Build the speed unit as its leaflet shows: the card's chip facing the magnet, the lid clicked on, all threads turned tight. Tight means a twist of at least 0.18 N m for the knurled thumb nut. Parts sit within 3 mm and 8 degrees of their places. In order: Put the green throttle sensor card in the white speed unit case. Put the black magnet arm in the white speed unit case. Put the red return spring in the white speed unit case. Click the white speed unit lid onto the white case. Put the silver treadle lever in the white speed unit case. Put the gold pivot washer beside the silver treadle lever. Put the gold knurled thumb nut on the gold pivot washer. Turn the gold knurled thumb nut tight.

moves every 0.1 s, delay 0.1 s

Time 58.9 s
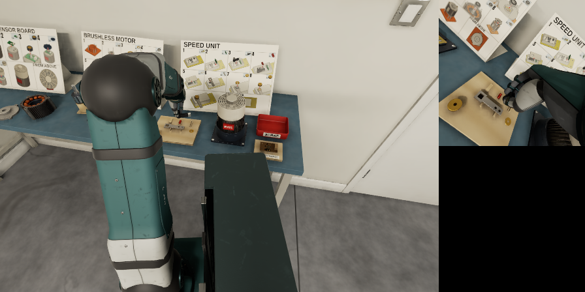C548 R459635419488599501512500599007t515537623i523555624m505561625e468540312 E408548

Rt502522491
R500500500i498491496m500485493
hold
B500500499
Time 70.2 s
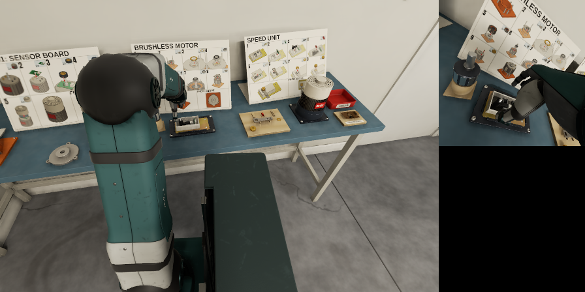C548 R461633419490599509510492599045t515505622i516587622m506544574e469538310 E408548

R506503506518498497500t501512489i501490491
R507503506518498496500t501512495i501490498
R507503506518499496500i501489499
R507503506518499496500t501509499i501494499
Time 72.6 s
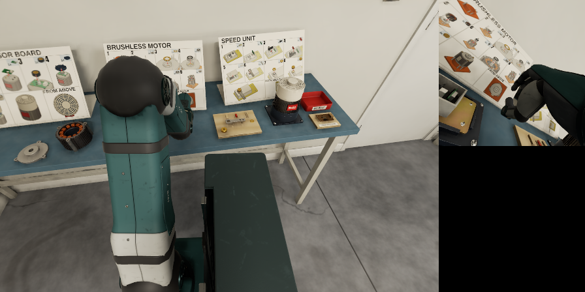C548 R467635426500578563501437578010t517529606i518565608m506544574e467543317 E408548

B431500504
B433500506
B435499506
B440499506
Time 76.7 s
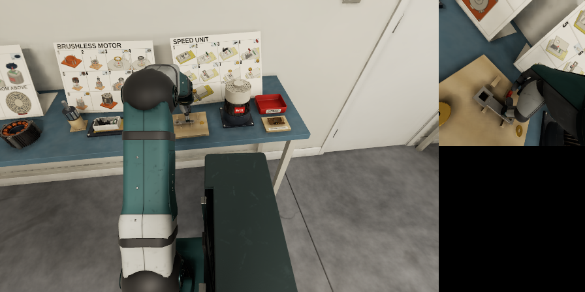C548 R466655434510599492485510598011t517529606i518565608m506544574e469556334 E408548

Rt500505501i500495500
hold
hold
Rt500499500i500499500
Rt501505496i501492496m500500499
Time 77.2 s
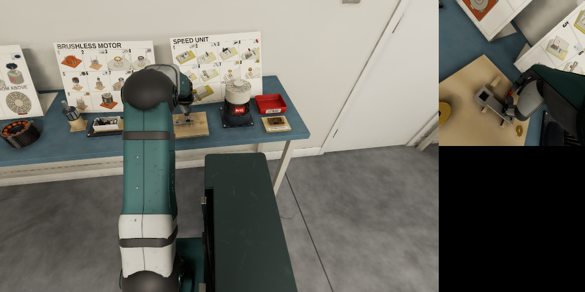C548 R466655434510599492485510598006t517532607i518562608m506543574e469556334 E408548

Rt502511494i503488493m500500497
Rt501510495i502489494
Rt501512495i502487494m500500497
Rt501512494i502487493m500500497
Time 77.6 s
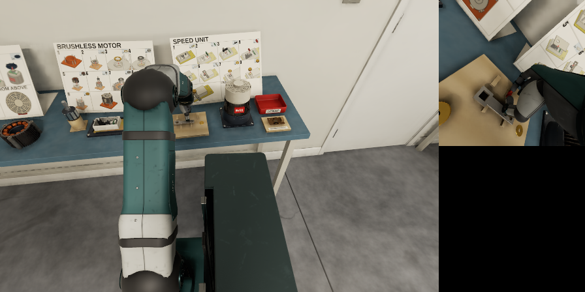C548 R466655434510599492485510598005t517532606i518561608m506544571e469556334 E408548

Rt502513494i503486493m500500497
Rm500500497
Rt501511494i501488493m500500497
R499499500t501510495i501489494m500500497
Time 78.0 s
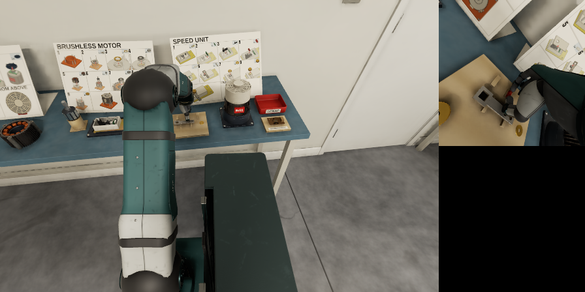C548 R466655434510599492485510598005t518532607i520561608m506544568e469556334 E408548

R499495500i501490494m500500497
R500487500t501509496i502490495m500500497
R499478500i501491495m500501498
R492474499500500501500
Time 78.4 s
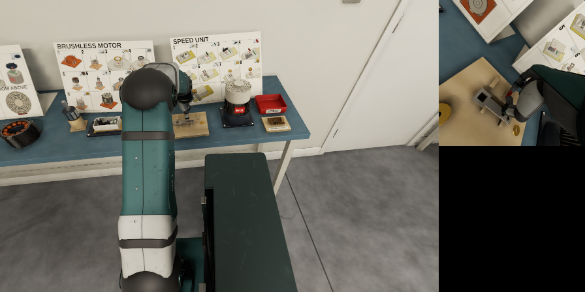C548 R466651434510599492485510598005t518532607i518561608m506544564e469555333 E408548

R482477498500500502500t500508496m500501499
R469484497502501504500i502492496
R457492495502501505500
R450497493502500506500
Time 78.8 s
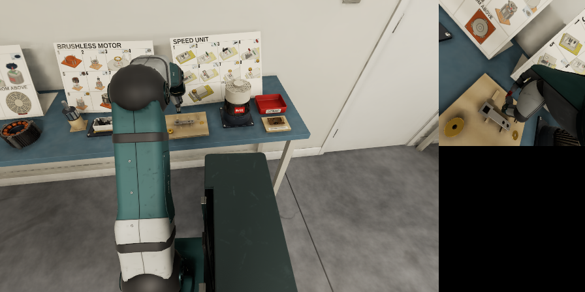C548 R456643433506600493486507599006t518532607i518561608m506545563e467552329 E408548

R446499493502500507500
R446500493502501507500
R446500493502500507500t500507496
R445500493502500507500
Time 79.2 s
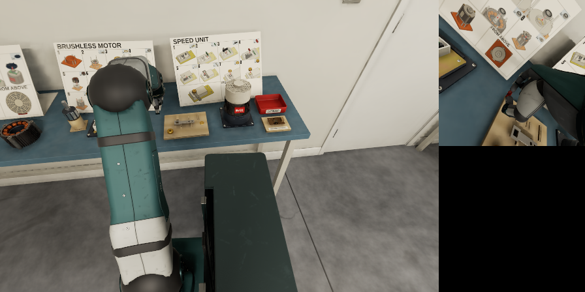C548 R433642431497600496486503599006t518532607i519561608m506545563e460550327 E408548

R445499493502501508500
R446499493501501508500
R446500493501500508500
R446500493501500508500
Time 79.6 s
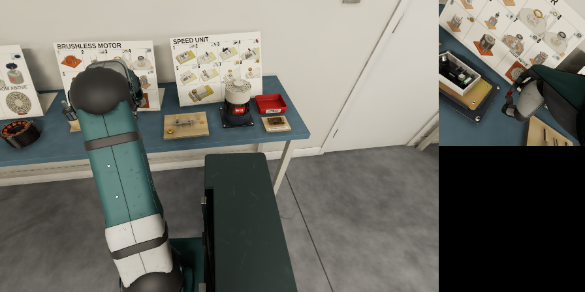C548 R410642428485599498486500599006t518532607i519561608m506545563e452551326 E408548

R446500493501500508500
R448499494500500508500
R452500494500501508500
R464500495500501506500
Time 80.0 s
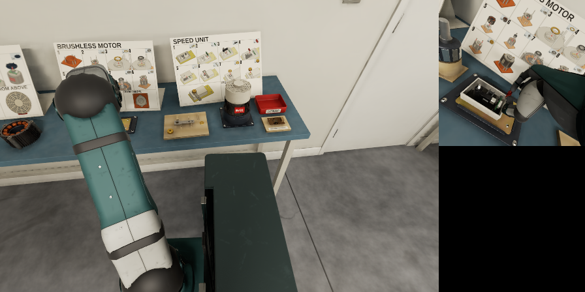C548 R388642426475597499486498599006t518532607i519561608m506545563e445554326 E408548

R478500496500500504500
R489499498
hold
hold
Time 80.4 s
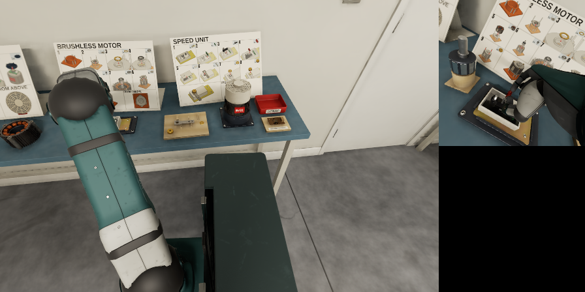C548 R379642424470595499487497599006t518532607i519561608m506545563e441556326 E408548

hold
R501507501
R503514503500500500500
R503516504
R503514503500500500500
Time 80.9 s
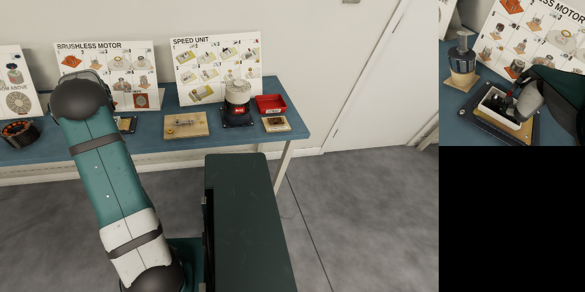C548 R380645425470595499487497599006t518532607i519561608m506545563e440558328 E408548

R502511502
R501508501500500500500
R500504501
hold
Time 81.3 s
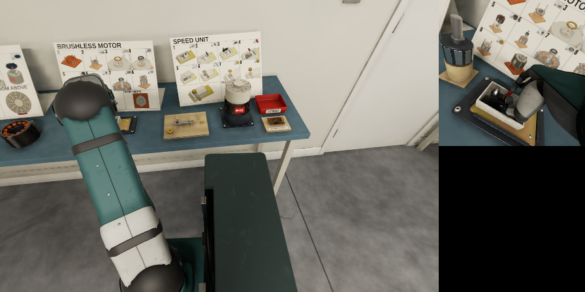C548 R380650426470595499487497599006t518532607i519561608m506545563e440560329 E408548

hold
hold
R500500501
hold
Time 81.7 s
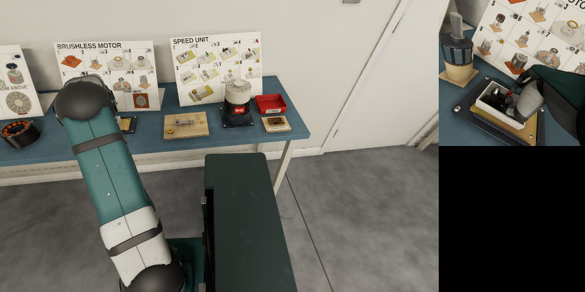C548 R380650426470595499487497599006t518532607i519561608m506545563e440560330 E408548

hold
hold
Rt500504498i500496498
Rt500499500i500499500
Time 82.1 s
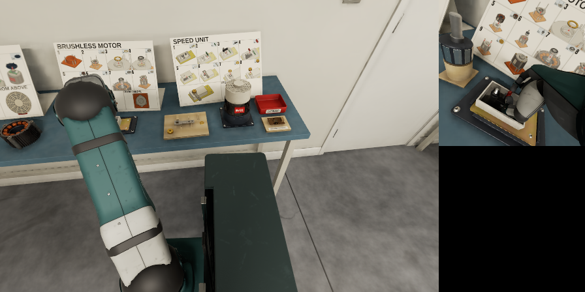C548 R380650426470595499487497599006t518532607i519560608m506545563e440560330 E408548

Rt500498500i500502500
Rt500495501i500505500
Rt500497500m500499504
Ri499503500m500498507
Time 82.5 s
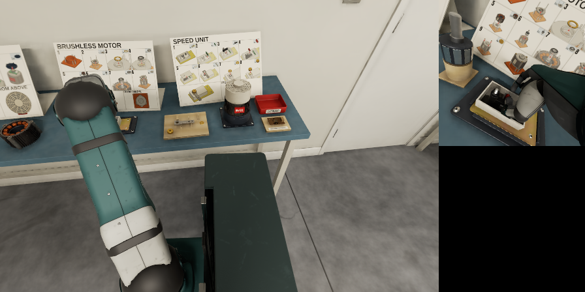C548 R380650426470595499487497599011t518528607i519563608m506545563e440560330 E408548

Rt500501499m500498508
Rm500500506
R500499500m500501505
R500496500
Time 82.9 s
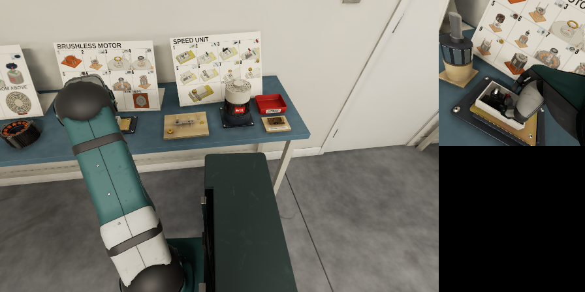C548 R380650426470595499487497599011t518528607i518565608m506543571e440560330 E408548

R501489499
R502481497
R503476495
R504475493
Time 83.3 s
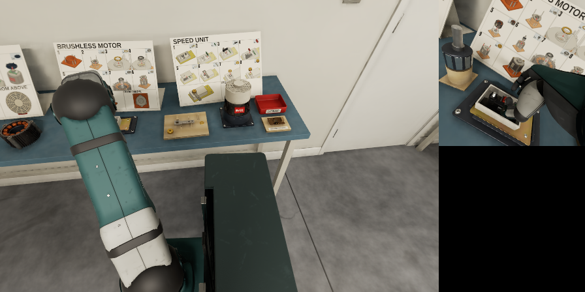C548 R381644426470595499487497599011t518528607i518565608m506544574e440558328 E408548

R503480494
R501489498
hold
R500500500
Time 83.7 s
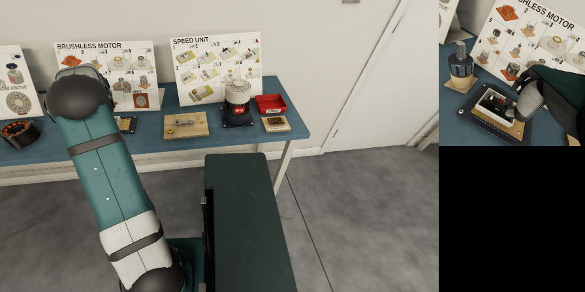C548 R382637424470595499487497599011t518529607i518565608m506544574e442554324 E408548

hold
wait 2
Rt500499501i499502502m500500501
Rt500493509i499509511m499501512
Rt501479517i500524517m498514535
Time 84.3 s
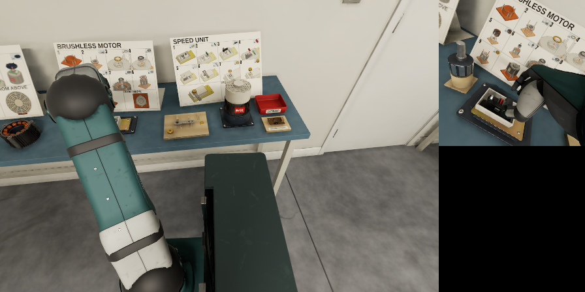C548 R382637424470596499487497599012t518528607i517566610m506544575e442554324 E408548

Rt500470516i503534513m499536547
Rt499470508i505527505m501557537
Rt498480501i506513500m502544517
Rt497489499i505506499m501527502
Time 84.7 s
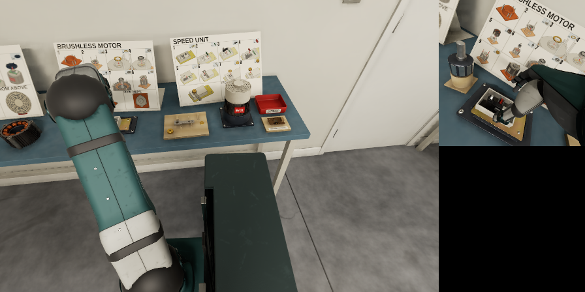C548 R382637424470596499487497599084t518496625i520602625m505587626e442554324 E408548

Rt498495498m500513499
hold
Rt500499500i500501500m500504500
R502499500501500500500t500514502i500488501m500488500
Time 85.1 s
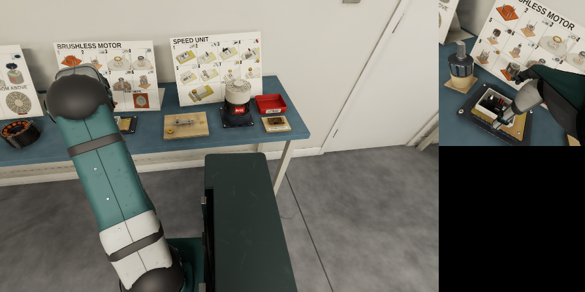C548 R382637424470596499487497599096t515488623i524605625m506606625e442554324 E408548

R506497500504499500500t500515502m500488500
R513495499508499501500i500488500m500488500
R519493499512498501500i500497499
R523491499516498501500t500506500i500496500m500495500
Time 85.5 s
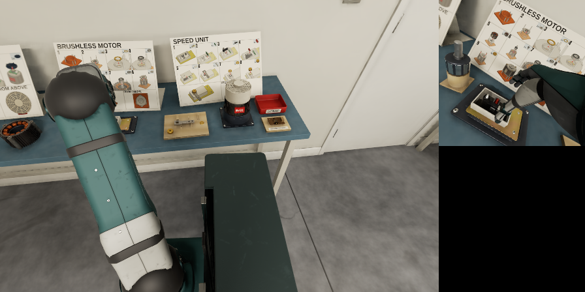C548 R386636424469595507486488598075t515502625i524591626m506593625e444552323 E408548

R525490498517498501500t500500498i500496500m500495500
R526490498518499501500t500500498
R526491498518499500500t500498500i500496500m500495500
R527491499518500499500t500512500i499492500m500491499
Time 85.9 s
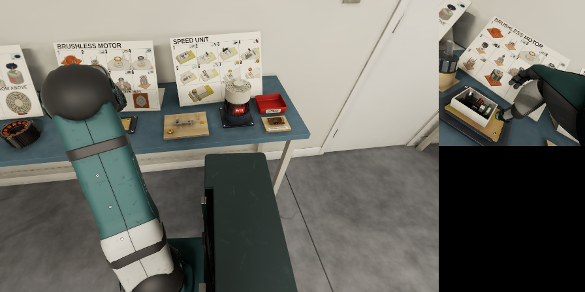C548 R396631424468590531484463592068t516505625i524587625m506588625e450546317 E408548

R526491499518500499500t500504500i500498500m500498500
R523492499516501499500t500512499i500496500m500496499
R517494500512501499500t499495500i500505500m501505501
R511497500507501499500
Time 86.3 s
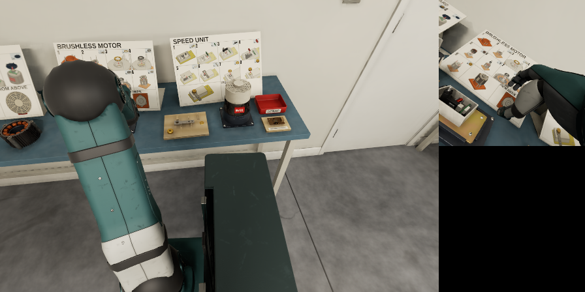C548 R406627424469580552484442580054t516514625i524582625m506583625e454543315 E408548

R506499500503500499500t500493500
hold
R500500500500500500500
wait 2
B501500500
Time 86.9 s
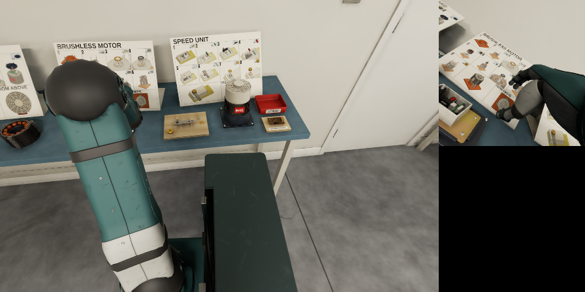C548 R409626424470578556484438577065t515507625i523587625m507587626e454543314 E408548

B504500500
B509500500
B514500500
B518500500
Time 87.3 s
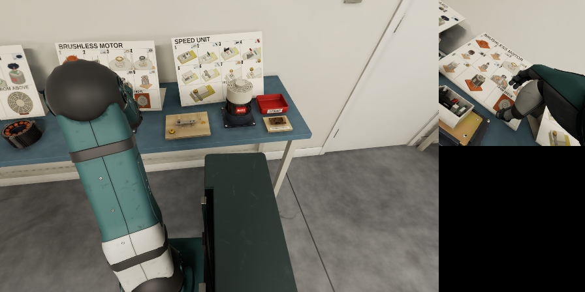C548 R409626424470578556484438577065t515507625i523587625m507587626e455543314 E408548

B523500499
B528500499
B532500499
B536500499
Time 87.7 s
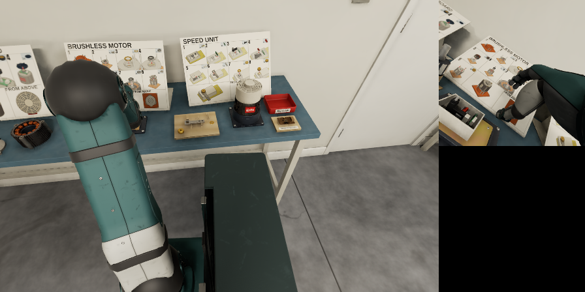C548 R409626424470578556484438577065t515507625i523587625m507587626e456543315 E408548

B540500499
B545500499
B549500499
B552500499
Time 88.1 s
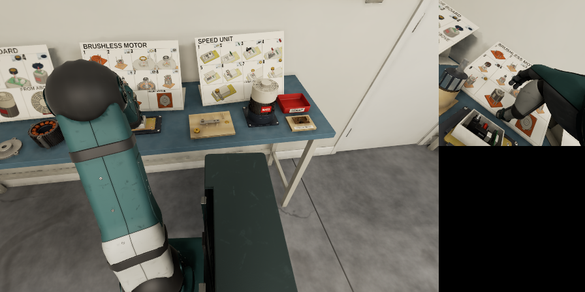C548 R408626424470578556484438577065t515507625i523587625m507587626e457543315 E408548

B555500499
B558500499
B562500499
B565500499
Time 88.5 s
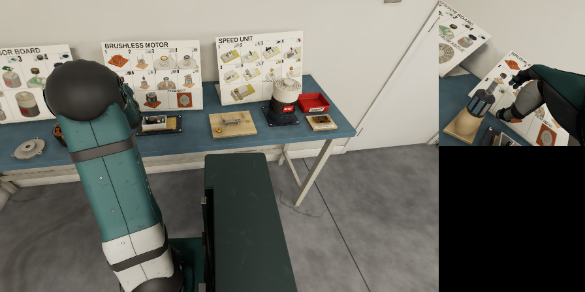C548 R409626424470578556484439577065t515507625i523587625m507587626e458543315 E408548

B567500499
B569500499
B571500499
B572500499
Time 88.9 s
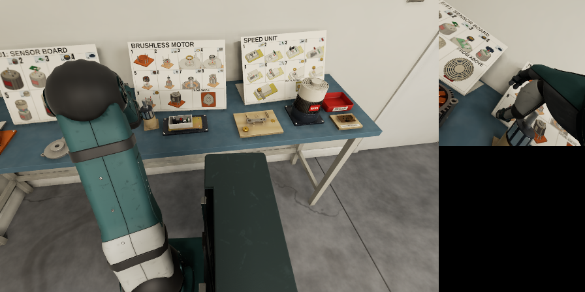C548 R409626424470578556484438577065t515507625i523587625m507587626e458543315 E408548

B573500499
B574500498
B576500498
B576500499
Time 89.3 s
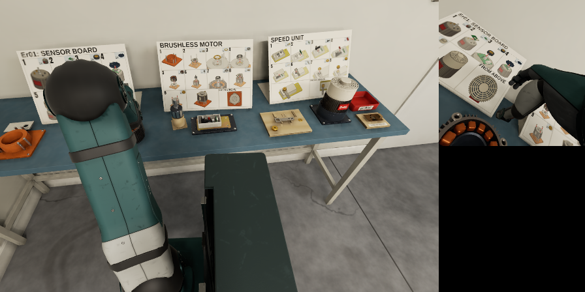C548 R409626424470578556484438577065t515507625i523587625m507587626e458543315 E408548

B576500499
B576500499
B576500498
R500500500 B575500499
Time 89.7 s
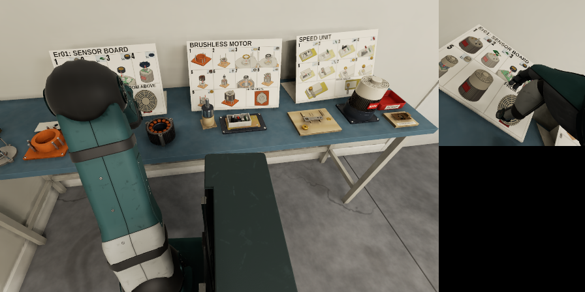C548 R409626424470578556484439577065t515507625i523587625m507587626e459543315 E408548

B574500499
B572500499
B571500498
B569500498
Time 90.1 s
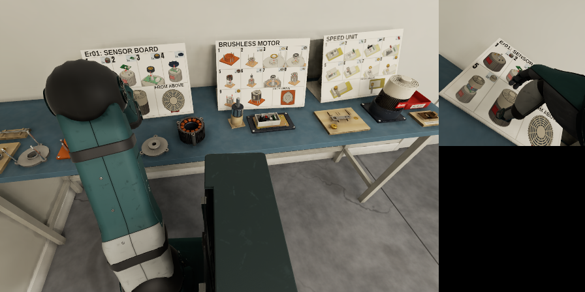C548 R409626424470578556484439577065t515507625i523587625m507587626e458543315 E408548

B566500499
B564500499
B562500499
B559500499
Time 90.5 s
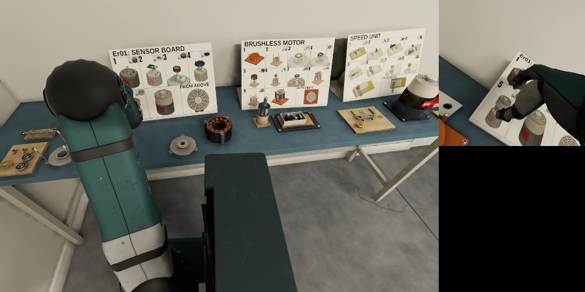C548 R409626424470578556484438577065t515507625i523587625m507587626e458543315 E408548

B555500499
B551500499
B548500499
B545500499
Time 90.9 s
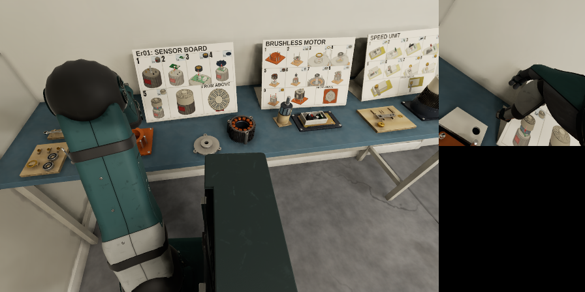C548 R409626424470578556484438577065t515507625i523587625m507587626e457543315 E408548

B541500499
B537500500
B532500500
B528500500
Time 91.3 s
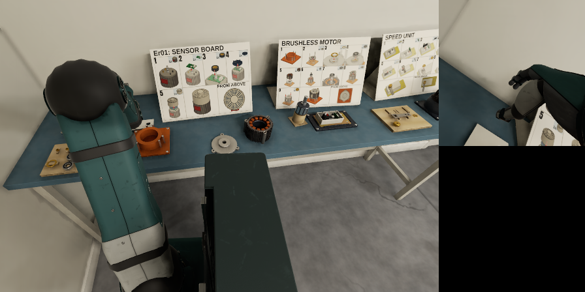C548 R409626424470578556484439577065t515507625i523587625m507587626e456543315 E408548

B523500499
B518500500
B514500500
B509500500
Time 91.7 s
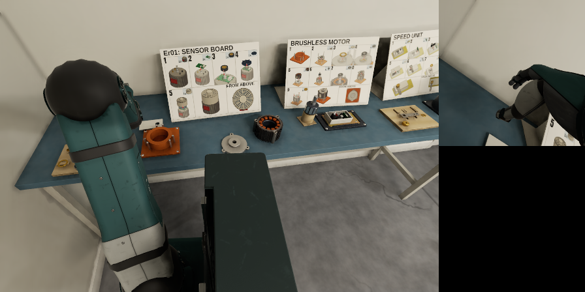C548 R409626424470578556484439577065t515507625i523587625m507587626e455543314 E408548

B504500500
hold
hold
hold
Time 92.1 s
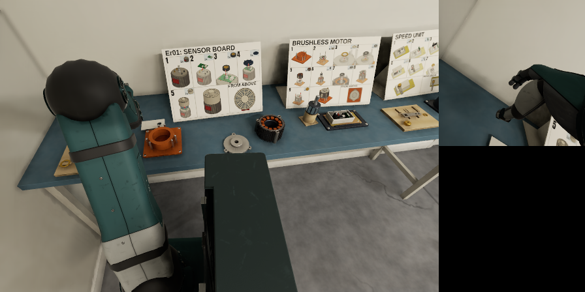C548 R409626424470578556484438577065t515507625i523587625m507587626e454543314 E408548

R501502499497500499500
R503504499494500498500
R506508499490501496500
R508511498486501495500
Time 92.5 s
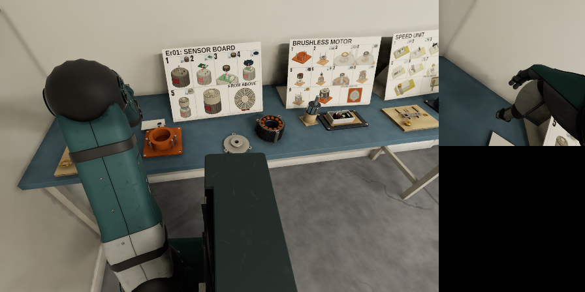C548 R410628424472582551483444581065t515507625i523587625m507587626e455542314 E408548

R508512497484501494500
R509512497483501494500
R509513498482501494500
R509513498482501494500
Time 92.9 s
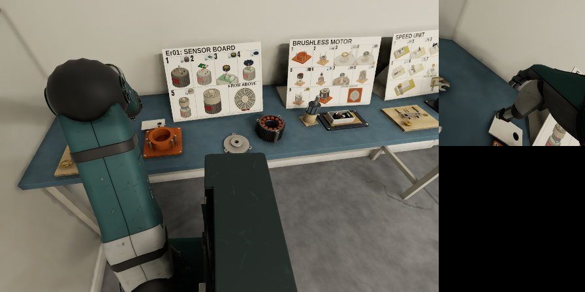C548 R413634422481593530480466592065t515507625i523587625m507587626e456542314 E408548

R509513498483501494500
R510513498483501494500
R508511499486501495500
R506508499490501497500
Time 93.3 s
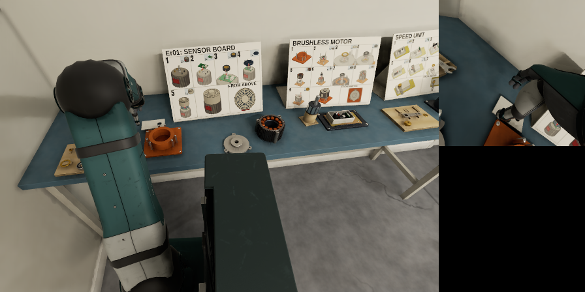C548 R418640420490599506480492598065t515507625i523587625m507587626e455544317 E408548

R504504499495500498500
hold
hold
hold
R500508504500501500500t500503500i500499500m500498499
